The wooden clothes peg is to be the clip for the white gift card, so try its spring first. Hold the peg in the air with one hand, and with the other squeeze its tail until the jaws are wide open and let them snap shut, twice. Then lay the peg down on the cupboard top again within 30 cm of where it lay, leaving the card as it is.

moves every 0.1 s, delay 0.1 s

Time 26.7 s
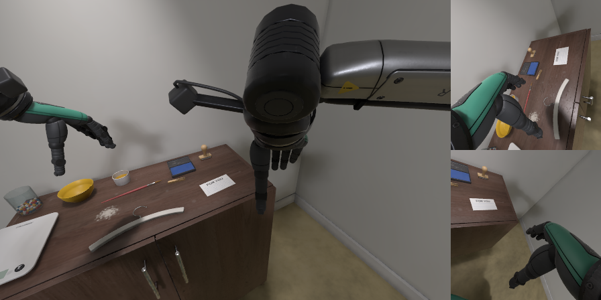C529 R515551312500600500533500594096t515488623i521606624m504606625r487607622l472604602e587513261 L418545335499600500467500406096t515512623i521394624m504394625r487393622l472396602e376554261

hold
Rm500498500
Ri498500500m500481499r500489501l500498501
Ri496500500m500456485r500458494l502476507
Ri495500500m502445462r502437467l506446496
Rm502459456r503450448l507439468
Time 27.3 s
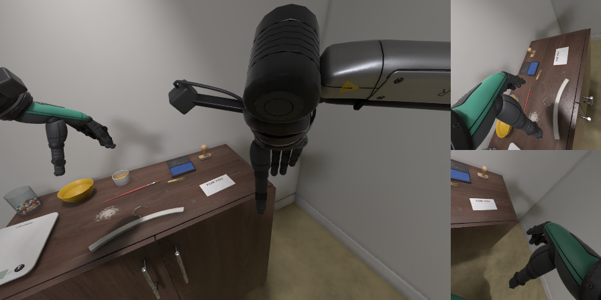C529 R515551312500600500533500594085t515488623i518605624m504572617r487577620l473589608e587513261 L418545335499600500467500406096t515512623i521394624m504394625r487393622l472396602e376554261

Ri498500500m502483469r502477457l505462455
Rl501489465
Rm500499494l500500486
Rm500500496r500500498l500502495
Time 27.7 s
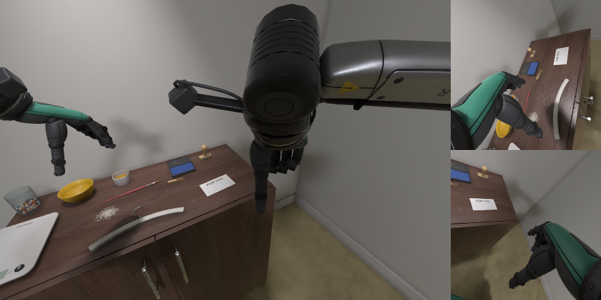C529 R515551312500600500533500594072t515488623i515605624m506544577r490539570l478538563e587513261 L418545335499600500467500406096t515512623i521394624m504394625r487393622l472396602e376554261

Rr500500498l500501497 Lm500502500
Rr500500498 Li498500500m500519499r500511501l500502501
Rr500500498 Li496500500m500544485r500542494l502524507
Rl501500499 Li495500500m501555462r502563467l506554496
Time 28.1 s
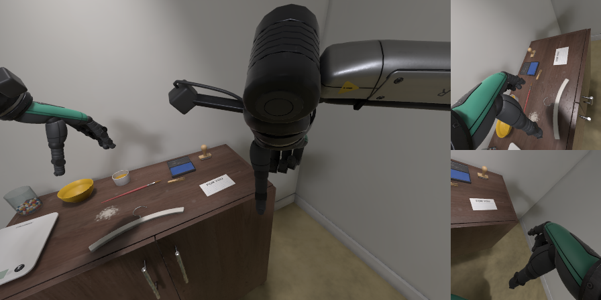C529 R515551312500600500533500594072t515488623i515605624m506544575r490539568l478539560e587513261 L418545335499600500467500406091t515512623i519394624m504417622r487410622l472403606e376554261

Lm502541456r503550448l507561468
Rr500501499 Li498500500m502517469r502523457l505538455
Lm501504488l501511465
Rr500501499 Lm500501494l500500486
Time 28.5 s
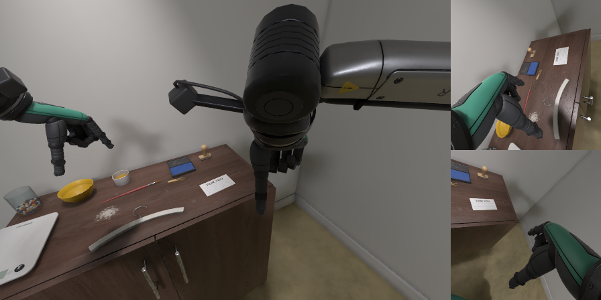C529 R515551312500600500533500594072t515488623i515605624m506544575r490540567l479539560e587513261 L418545335499600500467500406072t515512623i516395624m506456579r490460571l479462566e376554261

Li500501500m500500496r500499495l500499494
Rt500506501i500495501 L503505505500498500500t500495501i500504501
Rt500511501i500489501 L506513514500495500500i500504501
Rt500512501i500488501 L510521524500491500500t500495501i500506501m500500499
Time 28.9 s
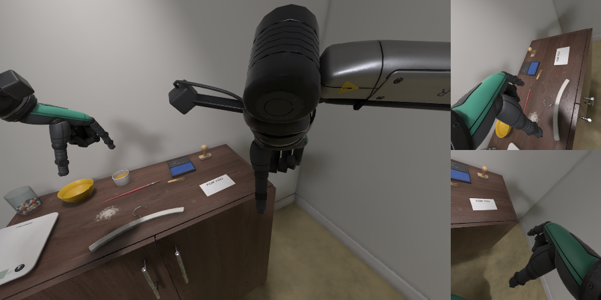C529 R515551312500600500533500594066t515491624i515602625m506544575r490540566l479539560e587513261 L418546337499600500469500405068t515509624i516397625m506456575r490460567l478461560e376554261

Rt500513500i500487500 L514528531499488500500t500496501i500506501
Rt500513500i500487500 L516531534499487500500t500490502i500511502m500500498r500500498l501500498
Rt500513500i500487500 L516533535500486500500t500496501i500503501m500500499r500500499l501500499
Rt500513500i500487500 L516533536501486500500t500492501i500507501m500500498r500500498l500500498
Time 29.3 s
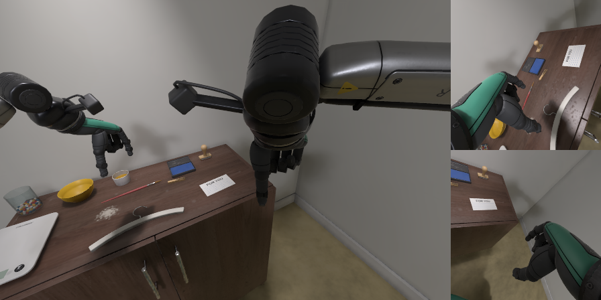C529 R515551312500600500533500594038t515510624i516582625m506544575r490540566l479539560e587513261 L425561352500600498489498401054t515501626i516408627m506456573r490460565l479461559e376546265

Rt500511500i500488500 L516532536501486500500t500503499i500498499m500500501r500500501l500500501
Rt500509500i500488500 L516532536500486500500t500498500i500503500m500500499r500500499l500500499
Rt500508500i500496500 L517532536500486500500t499505499i499493499m500500502r500500501l500500501
Rt500508500i500496500 L516533535501487500500t500503499m500500501r500500501e524471533
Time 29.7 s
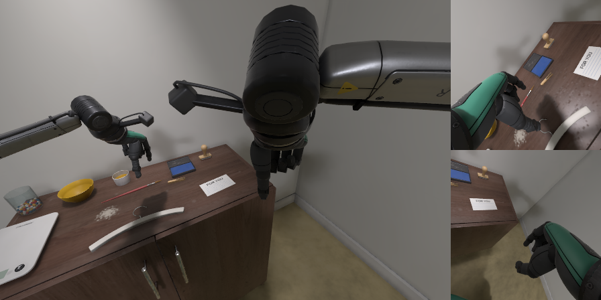C529 R515551312500600500533500594019t515522624i516569625m506544575r490540566l479539560e587513261 L433575368500600497509497400053t515500625i515408626m506456573r490460565l478461559e382529277

Rt500503500i499497500 L515535533501487500500
Rt500503500 L513538530501488500500
Rt500508498i500492498m500500499r500500499l500500499 L512540526501491500500
Rt500502500i500499500l500499500 L510539521500493499500
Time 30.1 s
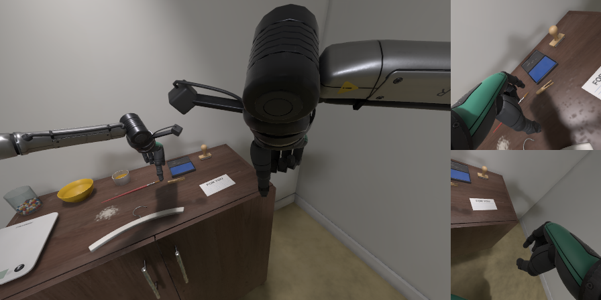C529 R515551312500600500533500594013t515526624i515567625m506544575r490540566l479539560e587513261 L438589379500600497525497403059t515504624i515403626m506456574r490460566l478461559e392523288

Rt500506499i501494499l500500499 L507534516500494499500
Rt500497501i500503501m500500501l500500501 L505522510501496500500
R500499499
hold
